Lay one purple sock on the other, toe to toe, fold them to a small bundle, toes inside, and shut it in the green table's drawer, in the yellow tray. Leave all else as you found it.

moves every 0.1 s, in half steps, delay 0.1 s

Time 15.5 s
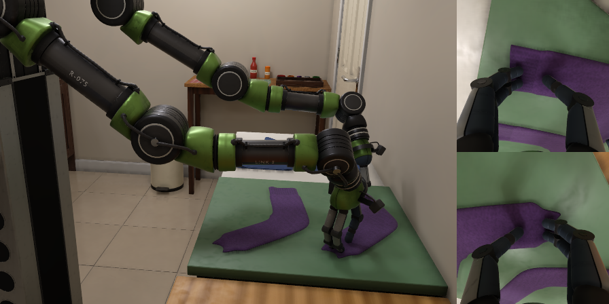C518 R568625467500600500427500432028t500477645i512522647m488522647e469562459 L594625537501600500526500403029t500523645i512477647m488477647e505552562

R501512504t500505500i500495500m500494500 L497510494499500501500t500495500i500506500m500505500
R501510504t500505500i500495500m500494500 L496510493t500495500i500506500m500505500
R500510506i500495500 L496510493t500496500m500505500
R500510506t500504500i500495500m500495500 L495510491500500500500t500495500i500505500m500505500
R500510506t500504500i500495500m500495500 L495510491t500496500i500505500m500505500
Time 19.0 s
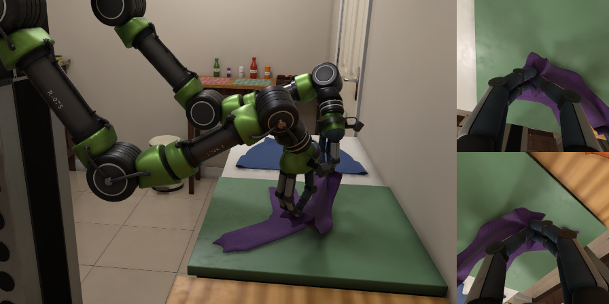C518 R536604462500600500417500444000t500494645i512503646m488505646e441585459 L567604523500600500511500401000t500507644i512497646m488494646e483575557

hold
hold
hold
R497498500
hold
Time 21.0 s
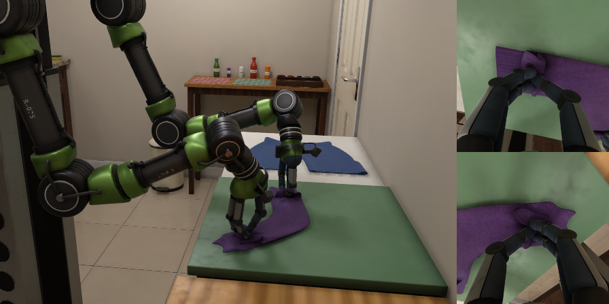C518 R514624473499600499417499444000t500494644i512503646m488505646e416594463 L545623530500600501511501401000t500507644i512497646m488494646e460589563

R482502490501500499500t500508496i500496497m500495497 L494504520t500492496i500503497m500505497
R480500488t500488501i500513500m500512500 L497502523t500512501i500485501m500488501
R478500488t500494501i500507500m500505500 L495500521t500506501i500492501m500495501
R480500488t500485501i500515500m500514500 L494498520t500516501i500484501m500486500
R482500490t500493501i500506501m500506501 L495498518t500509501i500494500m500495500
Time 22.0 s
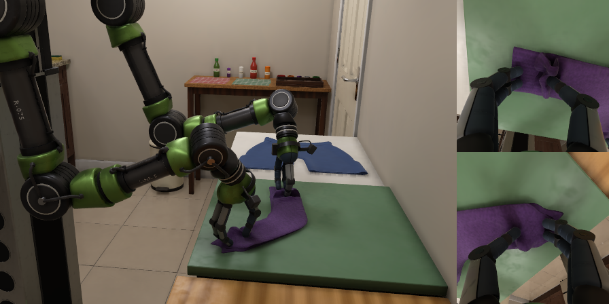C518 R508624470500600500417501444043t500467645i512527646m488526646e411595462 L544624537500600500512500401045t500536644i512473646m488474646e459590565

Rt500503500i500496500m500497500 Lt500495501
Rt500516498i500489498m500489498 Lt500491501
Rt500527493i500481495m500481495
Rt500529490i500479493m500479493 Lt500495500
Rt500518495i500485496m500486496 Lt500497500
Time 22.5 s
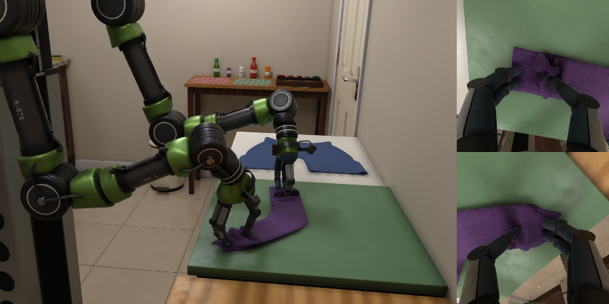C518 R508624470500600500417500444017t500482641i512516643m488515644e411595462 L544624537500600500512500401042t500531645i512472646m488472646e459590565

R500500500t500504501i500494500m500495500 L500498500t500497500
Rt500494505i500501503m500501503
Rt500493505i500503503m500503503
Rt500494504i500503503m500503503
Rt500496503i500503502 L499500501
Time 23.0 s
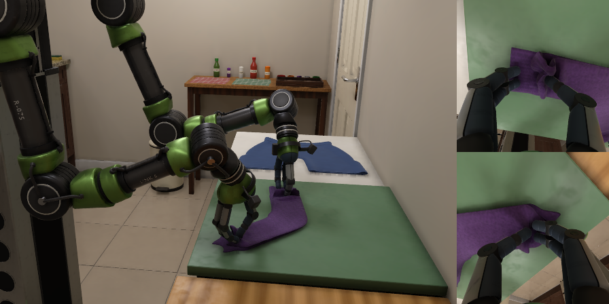C518 R508624470500600500417500444004t500487642i512508644m488508644e411595462 L544624537500600500512500401039t500528645i512472646m488472646e459590565

Rt500497502
Ri500501501m500501501 Lt500500501
Ri500501501 Lt500501501
R499496501t500497501i500503501m500503501
R498494504t500492501i500510501m500510501
R498492504t500487501i500517501m500517501
R498494504t500487501i500517501m500517501 Lt500501500
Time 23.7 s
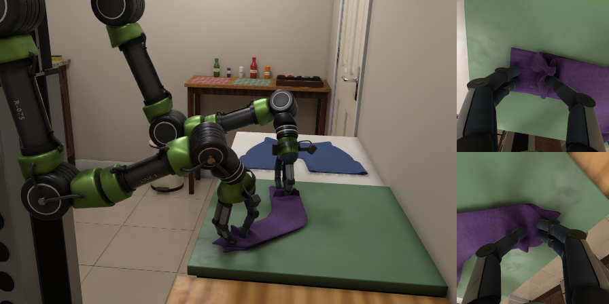C518 R508624470500600500417500444024t500477645i512518646m488518647e411595463 L544624537500600500512500401040t500529646i512472646m488472646e459590565

Rm500512500
Rt500496500
Lt500501499
hold
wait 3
R497504500 L499502499499500501500
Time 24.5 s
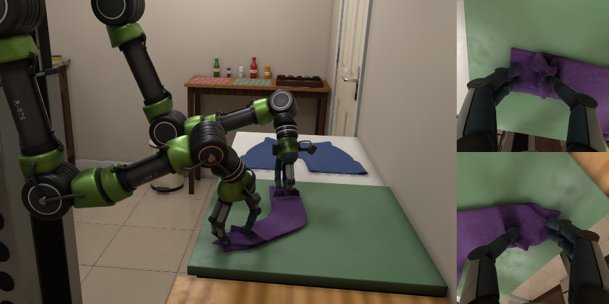C518 R508623470500600500417500444044t500469646i512530647m488530647e411595463 L544624537500600500512500401041t500529645i512472646m488472646e459590565

R497512500501500499500 L499506499497500500500
R497518500 L499508499
R499516499 L497510500t500500501
R497514500
R499512499500500500500 L499508501499500501500
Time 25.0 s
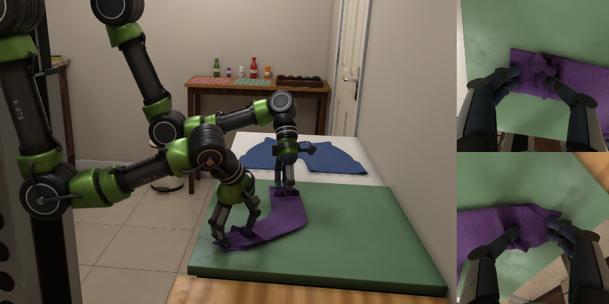C518 R508625470502600501417502444043t500469645i512530646m488530647e410595463 L544625537500600498512498401040t500529645i512472646m488472646e459590566

hold
Rt500499500
Lt500501501i500500501
Rt500499501m500499500
Lm500500501
Rt500499501 L497508500
Rt500504500i500496500m500495500 Lt500495500i500505500m500504500
R501510501t500505500 L497508497t500494500m500505500
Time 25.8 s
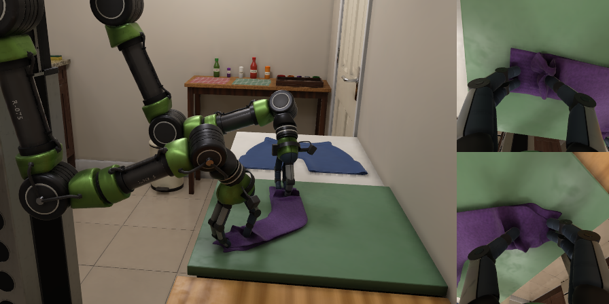C518 R508625470502600501417502444042t500470645i512530646m488529647e410595463 L544625537500600498511498401039t500528646i512473647m488472647e459590566

R503508503m500495500 L499508496i500505500m500505500
R504508504t500505500i500496500m500495500 L499508493t500494500i500505500m500505500
R503508503t500505500i500496501m500495500 L497508494t500494500i500505500m500505500
R503508503m500495500 L497508494t500494500i500505500m500505500
R504508504t500504500i500496500m500495500 L497508494t500494500i500505500m500505500
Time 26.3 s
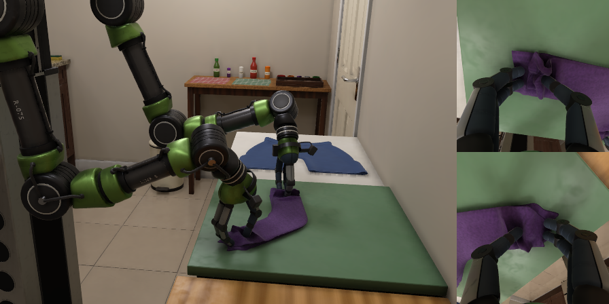C518 R509625471502600501417502444031t500476645i512525646m488522647e411595463 L544625536500600497511497401025t500521646i512480647m488480647e459590565

R504508504t500504500i500495500m500495500 L497508494t500497500i500505500m500505500
R504508504t500504500m500495500 L499508493t500501500i500505500m500505500
R504508504t500504500i500496500m500495500 Lt500501500i500505500m500505500
R504508504t500504501i500496501m500495500 L499508493t500502500i500505500m500505500
R504508504t500503501m500495500 L499508493i500505500m500505500
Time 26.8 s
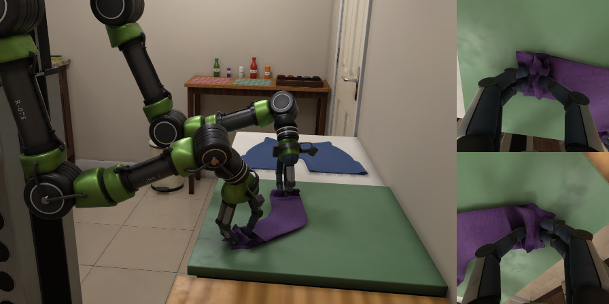C518 R511625472502600501417502444018t500482645i512520646m488516647e413594463 L544625535500600498512498401015t500518645i512486647m488486647e459589565

R504508504t500503501i500496501m500495500 L499508490i500505500m500505500
R504510504t500504500i500495500m500495500 L499506490i500505500m500505500
R504510504t500504500i500495500m500494500 L499506490i500505500m500505500
R504510504t500504501i500495500m500494500 Li500505500m500505500
R504508504i500495500m500494499 L499508493i500506500m500505500
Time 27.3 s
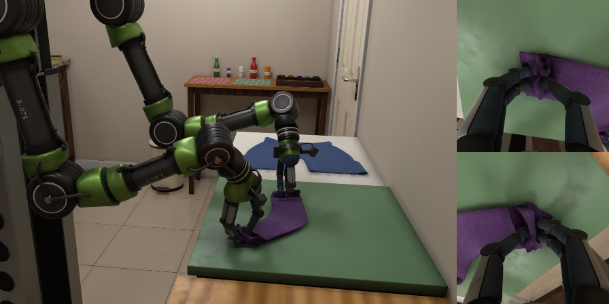C518 R512625473502600501417502444007t500488645i512514646m488510647e414594463 L545625533500600498512498401011t500519645i512491647m488492647e460589564

Rt500504500i500495500m500493499 Li500506500m500506500
Rt500505500i500495500m500498499 Li500506500m500506500
Rt500500501i500494500 Li500506500m500506500
L497508497t500495499i500505498m500504498
Rt500502499i500497499m500496498 Lt500484494i500512493m500512493
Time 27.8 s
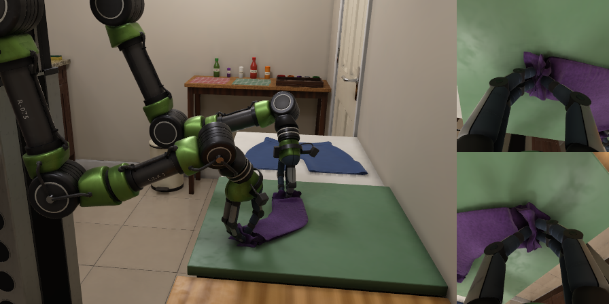C518 R513624473502600501417502444004t500490646i512511648m488511648e415594463 L545625533500600498512498401007t500520645i512497647m488497647e460589564

Rt500515493i500488494m500485494 Lt500496500i500502499m500503499
Rt500526485i500479489m500476488 Lt500491497i500509496m500509496
Rt500532479i500474486m500471485 Lt500479491i500518491m500518491
Rm500471484 Lt500470483i500526484m500526484
Rt500529481m500472485
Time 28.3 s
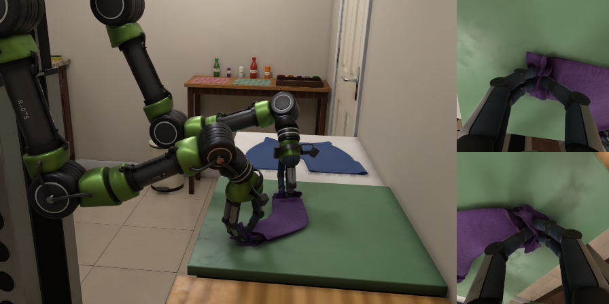C518 R513625473502600501417502444000t500494644i512508646m488510647e415594463 L545625532500600498512498401003t500518644i512498646m488499646e460589564

Li500525485
hold
Lt500472485
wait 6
R504478507
R514450515500498503500
R530432526
R543432536500496503500
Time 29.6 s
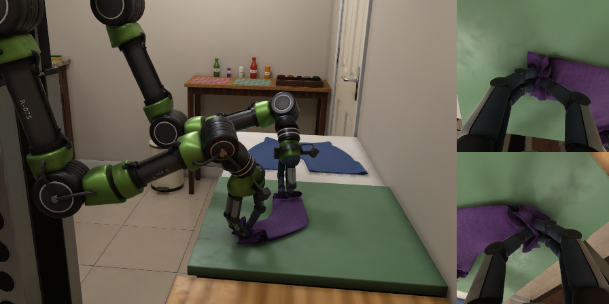C518 R515619475501600501418501443000t500494644i512508646m488509647e419593463 L545625532500600498512498401002t500517644i512498646m488499646e460589564

R553448547499494501500
R561462552499494501500
R565482557500494500500
R568496560500494500500
R566512558500492500500
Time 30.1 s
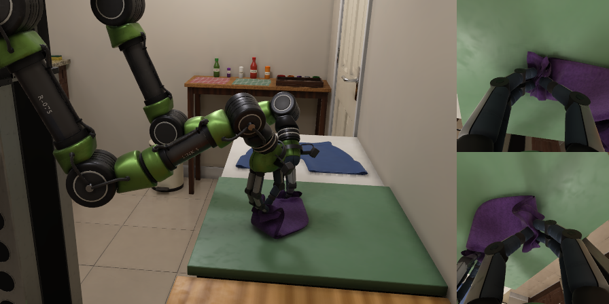C518 R528612486499600500420499440000t500494644i512508646m488509647e435588467 L545625532500600498512498401002t500517644i512498646m488499646e460589564

R565522557501492499500
R560534551501494499500
R551542545501494499500
R535546531
R518544516t500528481i500477487m500473485
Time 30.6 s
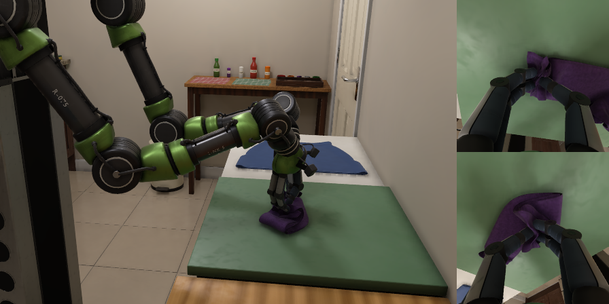C518 R541619497499600500423499436000t500494644i512508646m488509647e445582471 L545625532500600498512498401002t500517644i512498646m488499646e460589564

R507528510t500518489i500485492m500482491
R505510509t500499498i500502498m500499497
R507498510t500484501i500513500m500512499
R508490512t500481502i500515501m500514500
R508464509t500481503i500516502m500515501
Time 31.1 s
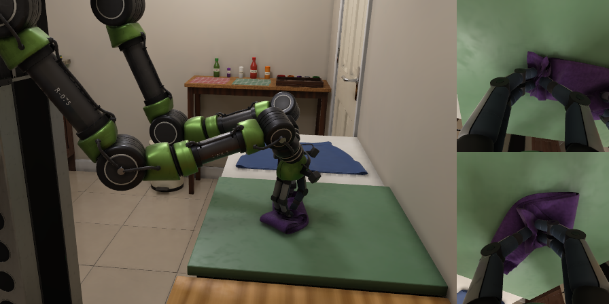C518 R543622499499600500423500436017t500482644i512517645m488517646e446582472 L545625532500600498512498401002t500517644i512498646m488499646e460589564

R501438501t500494501m500506500
R482430478502498496500t500492500i500512500m500509500
R459442454506494494500t500492500i500509500m500509500 L497502500
R437466430509492492500 L496478493503502500500
R426482419509490492500i500503500m500505500 L493454484503504500500
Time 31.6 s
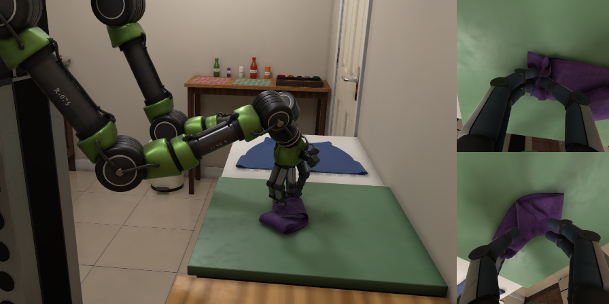C518 R538610494503600503425504434046t500468646i512532647m488531646e443584469 L545624532500600498511498401002t500517644i512498646m488499646e460589564

R419494412510490490500i500501500 L491434470504506499500
R417496410510490490500 L490430460503508500500
R416498409510490490500 L487436449503510500500
R417498410510488490500 L486444442501512501500
R417500410509488492500 L485452435500514500500
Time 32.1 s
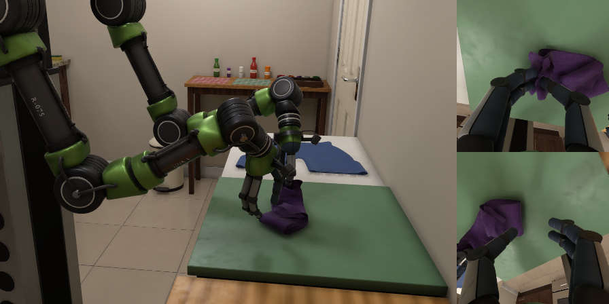C518 R521609475510599511431515429049t500466646i512533647m488533646e424592461 L543611523500600500505500400001t500517643i512498646m488499646e464587560

R423498416509490492500 L486458436500514500500
R446498441506494494500 L488472453
R471498470
L497494494
hold
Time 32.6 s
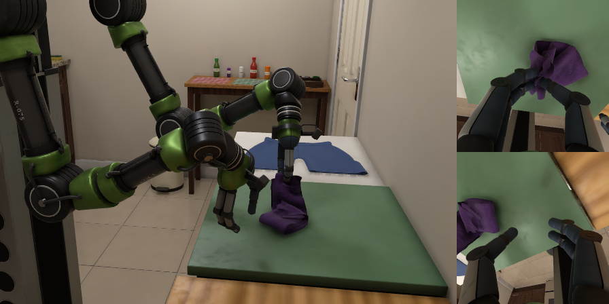C518 R511609463513598516435521427049t500466646i512533647m488533646e415594459 L541606515500600501499501400001t500516643i512499646m488499646e466585556

hold
hold
L489502471500506500500
L483504442500514500500
L478508422499518499500
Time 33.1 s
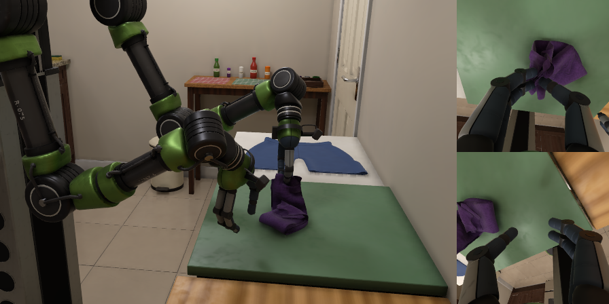C518 R511609463513598516435520427049t500466646i512533647m488533646e415594459 L540606511500600501496501400000t500516643i512499646m488499646e466585555

L478512416499518499500
L478522419497518500500
L479530423499516501500
L481542433499514501500
L483548442500512500500
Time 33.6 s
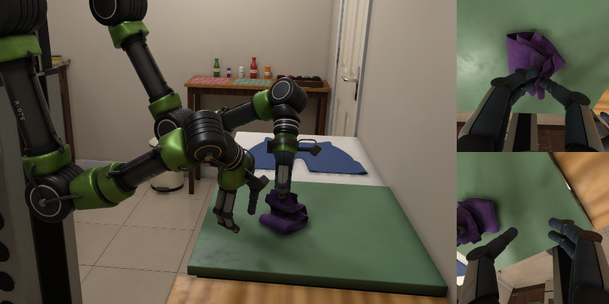C518 R511609463513598516435520427049t500466646i512533647m488533646e415594459 L536611493500600500483500401000t500516643i512499646m488499646e466584548

L488552462
L493546481499504499500t500474486i500524485m500524485
Lt500481492i500514491m500514491
L497508500t500495499i500495498m500495498
L499496501t500506502i500481500m500481500
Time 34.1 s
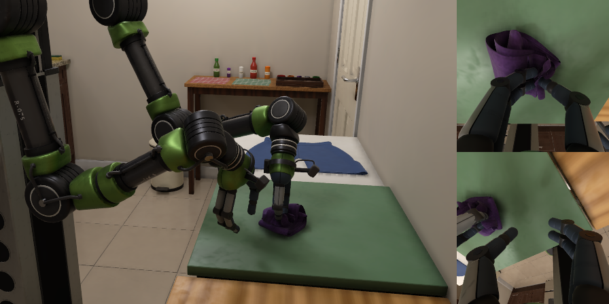C518 R511609463513598516435520427049t500466646i512533647m488533646e415594459 L534619488500600500480500402001t500515643i512497646m488497646e465584547

L497488503t500508503i500479500m500480500
L498464513502502496500t500510503i500481501m500481500
L498438521504506490500t500505502i500491501m500491501
L498432532506512483500t500501500i500498500m500498500
L496442542508516479500
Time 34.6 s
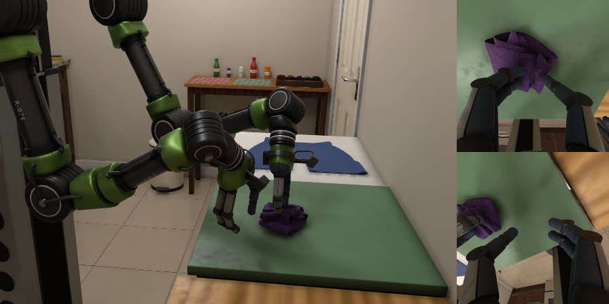C518 R511609463513598516435520427049t500466646i512533647m488533646e415594459 L534611491505600502476503403031t500524646i512476646m488476646e465584547

L495462547511522476500i500502500m500502500
L496476548512524475500
L496486548515526472500
R503500506 L496490551515528472500
R523500527 L494492552515528472500
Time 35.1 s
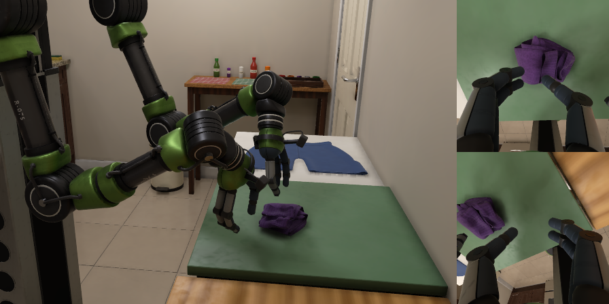C518 R511609463513598516435520427049t500466646i512533647m488533646e415594459 L534606502525597507461517409028t500523645i512478646m488478646e459587551

R547500555 L494492552515528472500
R563502575 L496492554513526471500
R569506581500500497500 L496492554513526471500
R562512574 L496492554513526471500
R552516564 L496492554515528472500
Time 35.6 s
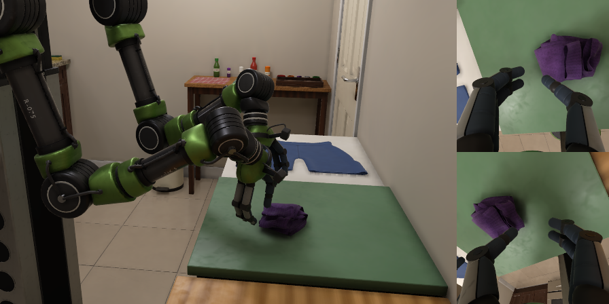C518 R523611477513598515435520427049t500466646i512533647m488533646e424592461 L534604513547588509450535421028t500523645i512478646m488478646e450592557

R544520555 L496492554515528472500
R540522548 L494494549515526472500
R526516533 L495496535509518480500
hold
R503502506
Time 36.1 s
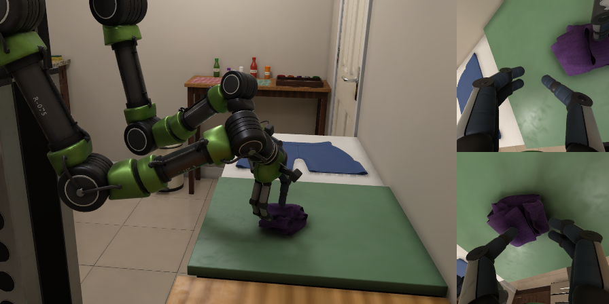C518 R531614486514598516435521427049t500466646i512533647m488533646e430590463 L534603522562578507445550433028t500523645i512478646m488478646e442594562

L499498501501500499500
R497500500 L499498499
hold
hold
R499506496
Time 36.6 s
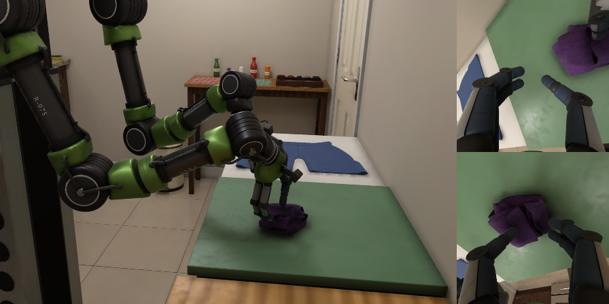C518 R531615486514598516435521427049t500466646i512533647m488533646e429590463 L534603522563577507445551434028t500523645i512478646m488478646e442594562

R499518487
R499536484
R497552489
R497552494
R497538500
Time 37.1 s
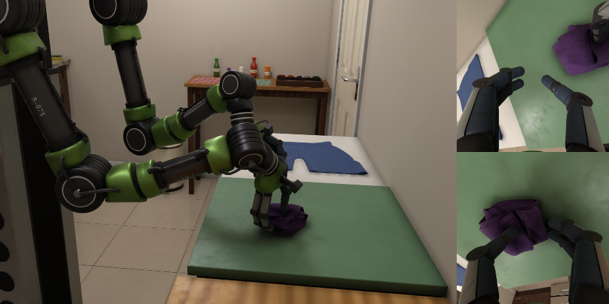C518 R531623484514598516435521427049t500466646i512533647m488533646e428591463 L534603522563577507445551434028t500523645i512478646m488478646e442594562

Rt500505500i500495500m500495500
R500508503 L499500501
R503506506
R504504507t500505500i500495500m500495500
R503504506t500505500i500495500m500496500
